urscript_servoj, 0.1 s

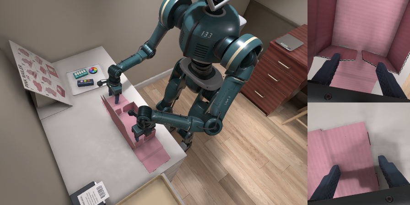R joints 14 17 -16 92 19 -89 19, 470 -229 16, 20 5 -98, -4 -100 -5, 71. L joints 42 19 -49 84 42 -100 -48, 487 120 83, 2 0 -100, -100 2 -2, 67. Torso joints 468. Base. Camera 737 461 977, -39 -44 -81, -79 61 5
servoj([0.2461, 0.2936, -0.2757, 1.6090, 0.3373, -1.5590, 0.3239]) # right
rq_move(92) # right
servoj([0.7298, 0.3278, -0.8505, 1.4622, 0.7265, -1.7404, -0.8428]) # left
rq_move(100) # left
set_torso([0.468])
set_base([0.000, 0.000, 0.0000])

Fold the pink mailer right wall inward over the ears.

servoj([0.2536, 0.2744, -0.2862, 1.5994, 0.3365, -1.5587, 0.3334]) # right
rq_move(94) # right
servoj([0.7214, 0.3219, -0.8576, 1.4264, 0.7275, -1.7194, -0.8578]) # left
rq_move(97) # left
set_torso([0.467])
set_base([0.000, 0.000, -0.0001])
